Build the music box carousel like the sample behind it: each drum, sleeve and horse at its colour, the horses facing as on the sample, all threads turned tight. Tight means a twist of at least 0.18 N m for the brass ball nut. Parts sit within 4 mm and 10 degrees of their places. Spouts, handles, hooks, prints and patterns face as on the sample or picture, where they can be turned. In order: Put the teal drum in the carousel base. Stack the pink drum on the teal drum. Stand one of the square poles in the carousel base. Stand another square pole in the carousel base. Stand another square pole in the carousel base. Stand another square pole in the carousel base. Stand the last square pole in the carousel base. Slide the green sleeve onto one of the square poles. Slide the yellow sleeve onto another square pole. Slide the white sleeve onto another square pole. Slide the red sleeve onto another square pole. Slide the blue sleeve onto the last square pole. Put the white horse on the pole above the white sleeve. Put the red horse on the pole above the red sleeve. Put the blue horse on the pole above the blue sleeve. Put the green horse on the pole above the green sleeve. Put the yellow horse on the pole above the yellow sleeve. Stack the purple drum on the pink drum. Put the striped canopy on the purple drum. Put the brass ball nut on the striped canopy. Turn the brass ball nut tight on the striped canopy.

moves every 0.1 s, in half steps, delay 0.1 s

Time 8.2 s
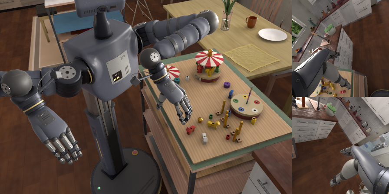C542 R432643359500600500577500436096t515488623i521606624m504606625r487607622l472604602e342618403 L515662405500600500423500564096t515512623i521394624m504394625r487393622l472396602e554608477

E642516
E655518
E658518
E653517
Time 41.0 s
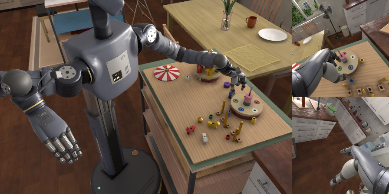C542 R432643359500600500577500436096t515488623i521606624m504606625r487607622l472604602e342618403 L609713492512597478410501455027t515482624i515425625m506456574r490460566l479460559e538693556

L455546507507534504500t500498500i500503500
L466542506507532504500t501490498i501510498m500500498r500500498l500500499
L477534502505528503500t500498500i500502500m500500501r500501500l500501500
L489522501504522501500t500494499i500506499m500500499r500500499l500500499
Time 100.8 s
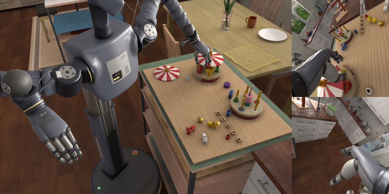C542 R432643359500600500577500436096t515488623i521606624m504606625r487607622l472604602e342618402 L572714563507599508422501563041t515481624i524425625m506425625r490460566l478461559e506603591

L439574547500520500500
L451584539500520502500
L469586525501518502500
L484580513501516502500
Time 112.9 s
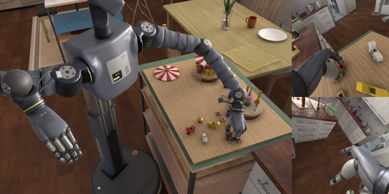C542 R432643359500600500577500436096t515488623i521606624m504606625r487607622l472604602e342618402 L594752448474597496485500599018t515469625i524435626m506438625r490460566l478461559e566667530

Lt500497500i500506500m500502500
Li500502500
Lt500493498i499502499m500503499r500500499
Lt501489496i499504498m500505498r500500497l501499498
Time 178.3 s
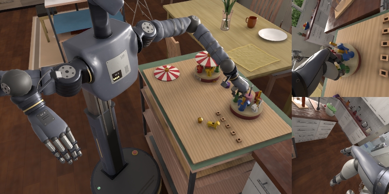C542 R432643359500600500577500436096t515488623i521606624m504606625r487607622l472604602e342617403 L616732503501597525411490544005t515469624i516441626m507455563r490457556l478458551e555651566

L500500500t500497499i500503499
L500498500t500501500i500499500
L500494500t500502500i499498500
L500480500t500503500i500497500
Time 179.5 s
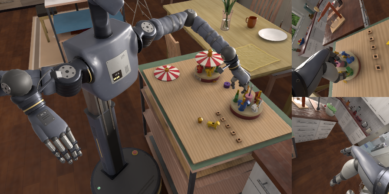C542 R432643359500600500577500436096t515488623i521606624m504606625r487607622l472604602e342617403 L613717499506598517428492569023t515480624i515427626m507457573r490459563l478460557e551644572

L469500468493534504500r500500502l501500501
L466506465492534506500l501500501
L464512462494536507500
L465518460494536507500l500501501
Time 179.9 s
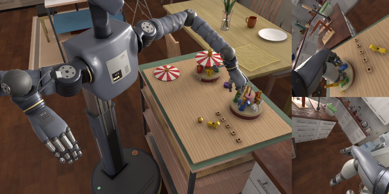C542 R432643359500600500577500436096t515488623i521606624m504606625r487607622l472604602e342617403 L606717492505599510450494586023t515480624i515427626m507457574r490459565l479460559e551644572

L461520457494536507500
L460522455494536509500
L460526455496536509500e519518472
L461530457496536507500e520518470
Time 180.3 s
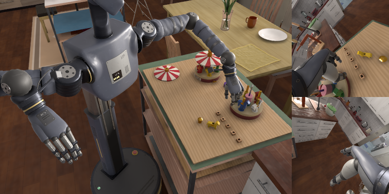C542 R432643359500600500577500436096t515488623i521606624m504606625r487607622l472604602e342618403 L596723481501600505479495598023t515480624i515427626m507457574r490459566l478461560e555649567

L463530458496536507500
L466530461498536510500
L468530463498536510500
L469530466498536508500
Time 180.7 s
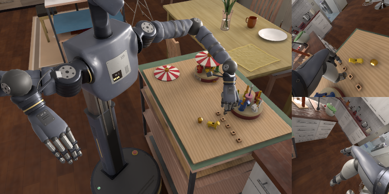C542 R432643359500600500577500436096t515488623i521606624m504606625r487607622l472604602e342618403 L589729473496600503503497600023t515480624i515427626m507457574r490459566l478461560e558653561

L475528469498536508500
L479528476500536508500
L484526482500534508500
L489520487500532508500
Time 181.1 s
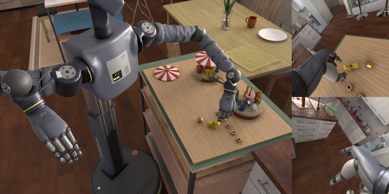C542 R432643359500600500577500436096t515488623i521606624m504606625r487607622l472604602e342618403 L584735467491600504530499595023t515480624i515427626m507457574r490459566l478461560e561660552

L494514492500528508500
L499508498501516504500
hold
hold
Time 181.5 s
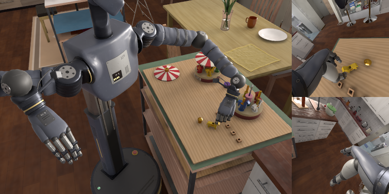C542 R432643359500600500577500436096t515488623i521606624m504606625r487607622l472604602e342618403 L582738465487599506545500589023t515480624i515427626m507457574r490459566l478461560e563664545

hold
hold
L500508498t500496500i500506499
L500516498t500495500i500507499
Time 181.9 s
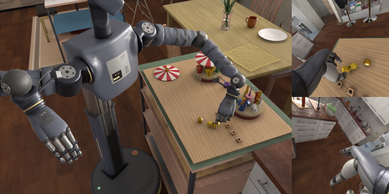C542 R432643359500600500577500436096t515488623i521606624m504606625r487607622l472604602e342618403 L583738465488599506545500589021t515479624i515428626m507457574r490459566l478461560e563664545

L500522500t500495500
L500522500t500496500i500504500
L500520500t500496500i500503500
L500514500t500496500i500504500
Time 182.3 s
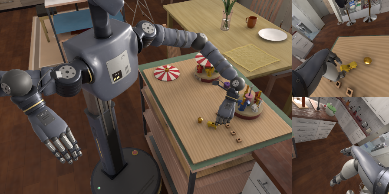C542 R432643359500600500577500436096t515488623i521606624m504606625r487607622l472604602e342618403 L583742465488599506545500589013t515474624i516434625m507457574r490459566l478461560e563666543

L500508500t500496500i500504500
Lt500496500i500504500
Lt500496500i500504500
Lt499495500i500504500
Lt500497499i500503499
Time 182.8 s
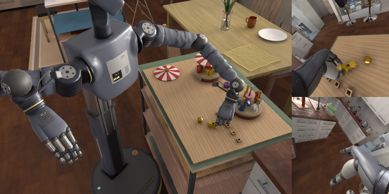C542 R432643359500600500577500436096t515488623i521606624m504606625r487607622l472604602e342618403 L583744465488599506545500589006t515469625i516439625m507457574r490459566l478461560e562667543

Lt501493498i501507498m500500498r500500498l501499498
Lt501489496i502511496m500500497r500500497
L500494500500494500500m500500497r500500497l501499497e503488505
L500488500500486500500t501488496i502512496m500500497r500500497
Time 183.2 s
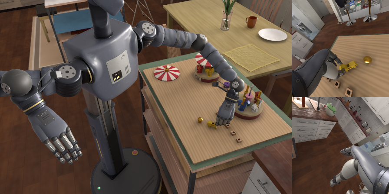C542 R432643359500600500577500436096t515488623i521606624m504606625r487607622l472604602e342618403 L583744465488599506544500590004t515467624i516440625m507457572r490459563l479460558e563666543

L504484501500476500500t501488497m500500497r500500497l500500498
L503488503500468500500m500500497r500500497l500500498
L507486506500464500500
L511482507500464500500m500500497r500499497l500499498
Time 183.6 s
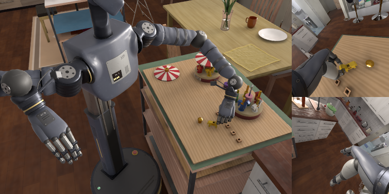C542 R432643359500600500577500436096t515488623i521606624m504606625r487607622l472604602e342618403 L583741465487599504529500596004t515468624i516440625m507456568r490459560l479460555e562664547

L515480506500464500500
L515476506500464500500m500500497r500499497l500499498
L516474508500464500500
L518472511498464500500m500499498r500499498l500499498
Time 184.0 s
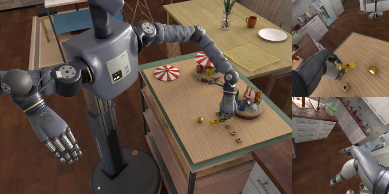C542 R432643359500600500577500436096t515488623i521606624m504606625r487607622l472604602e342618403 L586736467486599500498500600004t515467624i516440625m507456565r490458557l478459552e560658556

L520470511500464500500
L523468514500464500500
L525468515500462500500
L525466515500462500500
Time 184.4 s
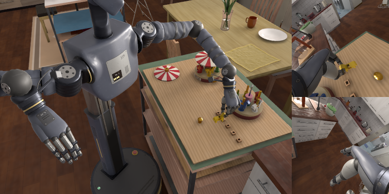C542 R432643359500600500577500436096t515488623i521606624m504606625r487607622l472604602e342618403 L591729469487599496471500596005t515467624i516440625m507455563r490458556l478458551e558653561

L525464515500464500500
L527462517500462500500
L528462519500462500500
L528460519500462500500
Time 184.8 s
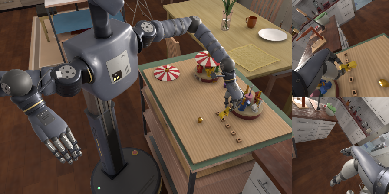C542 R432643359500600500577500436096t515488623i521606624m504606625r487607622l472604602e342618403 L596723472488599493448500586005t515467624i516440625m507455563r490458556l478458551e556650564

L530462522500462500500
L530462522500462500500
L529460524500462500500
L527462525500462502500
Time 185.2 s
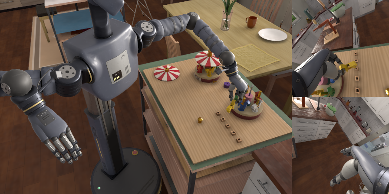C542 R432643359500600500577500436096t515488623i521606624m504606625r487607622l472604602e342618403 L604713477491599489424500565005t515467624i516440625m507455563r490458556l478458551e554646569

L526462527500462502500
L526462527500462500500
L528464528500462500500
L528464528500464500500
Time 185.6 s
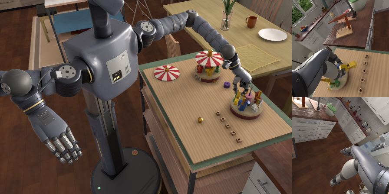C542 R432643359500600500577500436096t515488623i521606624m504606625r487607622l472604602e342618403 L609706483494599487410500543005t515467624i516440625m507455563r490458556l478458551e553644570

L526466529502464500500
L523468531502462500500
L521470530500462500500
L521472530500462500500
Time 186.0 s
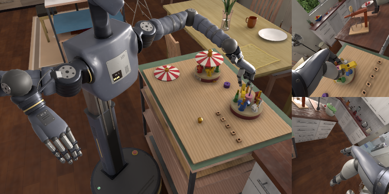C542 R432643359500600500577500436096t515488623i521606624m504606625r487607622l472604602e342618403 L616697490498599486401500512005t515467624i516440625m507455563r490458556l478458551e552643571

L521476532500462500500
L521478532500462500500e508492494
L519480532502462499500
L517482529502464500500
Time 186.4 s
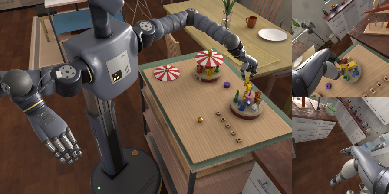C542 R432643359500600500577500436096t515488623i521606624m504606625r487607622l472604602e342618403 L620693496501599485401500487005t515467624i516440625m507455563r490458556l478458551e553642570

L515488531500464500500
L515490531500462500500
L513494530500462500500
L514498528500464500500
